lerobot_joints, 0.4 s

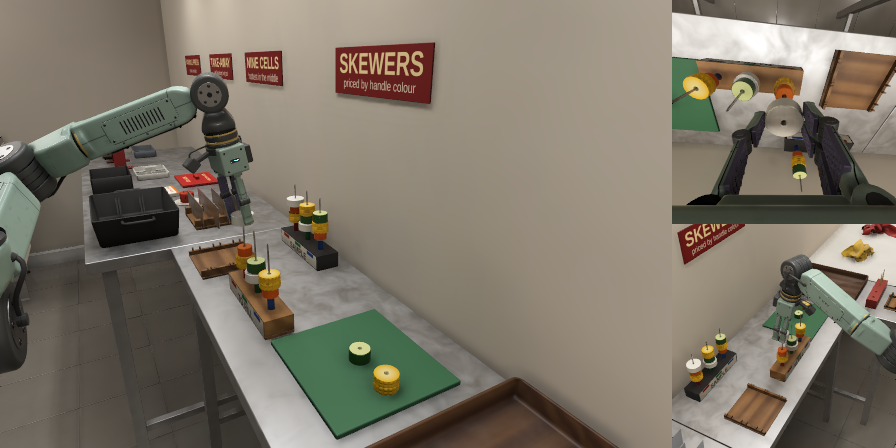R joints -85 103 67 99 76 100 160, 657 266 194, 18 1 -98, -3 100 0, 46. Torso joints 587. Camera 359 -573 489, 50 79 -35, 84 -54 0
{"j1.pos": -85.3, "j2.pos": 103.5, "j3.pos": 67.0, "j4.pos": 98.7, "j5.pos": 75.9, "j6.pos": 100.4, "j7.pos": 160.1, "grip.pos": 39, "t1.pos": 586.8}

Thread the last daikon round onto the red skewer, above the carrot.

{"j1.pos": -86.3, "j2.pos": 100.1, "j3.pos": 70.3, "j4.pos": 102.4, "j5.pos": 79.1, "j6.pos": 97.5, "j7.pos": 159.2, "grip.pos": 34, "t1.pos": 586.3}
